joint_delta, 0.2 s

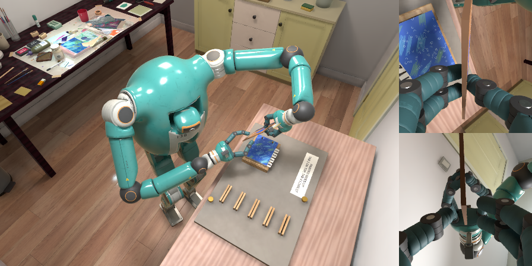R joints 39 27 -57 114 29 4 -44, 353 154 213, 24 93 29, -83 5 55, 23, tips 0 -21 145, 12 20 147, -12 20 147. L joints 100 68 -82 96 -55 108 -133, 370 250 230, -52 3 -86, -85 6 52, 0, tips 0 7 145, 12 -7 146, -12 -7 147. Torso joints 477. Base. Camera 770 -445 1100, -50 40 -77, 62 78 0

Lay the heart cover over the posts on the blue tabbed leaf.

R513464504476496483499491t500505500i500495500m500495500 L500499500499501500500500t500470480i500523487m500525486 B500500500
